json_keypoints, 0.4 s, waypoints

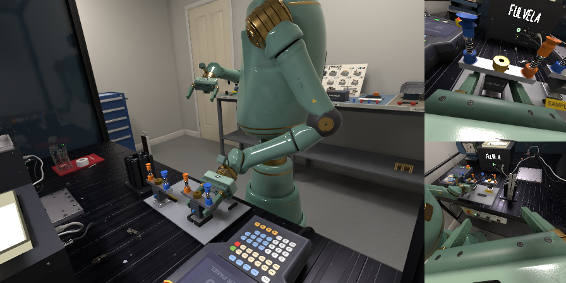R 321 -109 295, 23 82 -53, 97 -19 13, 110. L 255 409 53, 55 76 -34, 81 -59 -2, 62. Base. Camera 109 954 450, 15 -93 -33, -99 -13 -8
{"right": {"points": [293.7, -206.8, 358.9, 257.8, -96.4, 287.1, 384.4, -121.1, 303.8]}, "left": {"points": [189.1, 317.6, 93.9, 288.4, 384.5, 52.1, 222.4, 433.1, 53.4]}, "base": [0.0, 0.0, 0.000]}

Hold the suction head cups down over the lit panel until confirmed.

{"right": {"points": [293.5, -207.0, 358.9, 257.7, -96.6, 287.1, 384.2, -121.2, 303.8]}, "left": {"points": [188.9, 318.3, 94.1, 272.0, 397.0, 52.4, 238.2, 421.9, 53.1]}}
